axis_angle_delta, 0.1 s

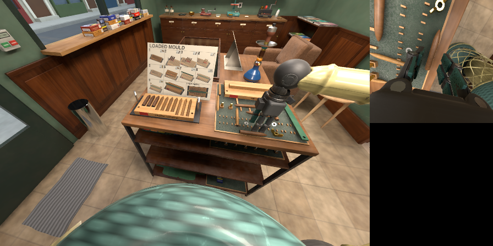R 531 -265 80, 1 0 -100, -100 5 -1, 42. Camera 128 10 493, 66 9 -74, 13 -99 0

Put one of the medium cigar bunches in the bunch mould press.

position: -0.2 -0.1 -2.0; gripper: 2.8
